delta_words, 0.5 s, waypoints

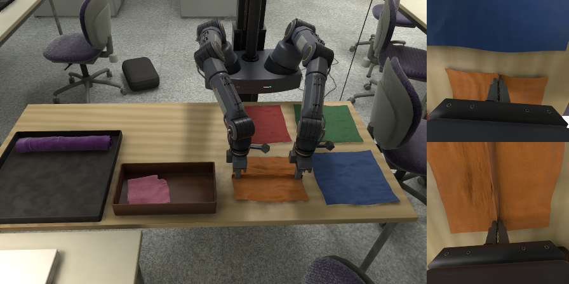R 100 913 831, 0 100 0, -1 0 -100, 2. L 322 913 831, 0 100 0, -1 0 -100, 2. Base. Camera 927, 1 67 74, 100 -1 0

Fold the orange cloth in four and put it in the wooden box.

R up 28 tipaway 0 close 2 L up 27 close 2 B500500500
